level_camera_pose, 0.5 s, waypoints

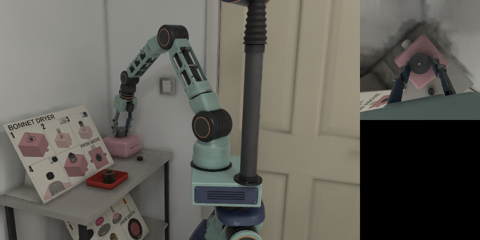R -292 403 1543, -23 94 26, 75 0 67, 58. Base. Camera 527, 0 22 97, 100 0 0
R427601636477594526575500567058 B500500500

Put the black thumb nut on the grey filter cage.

R427600636477594526574499567081
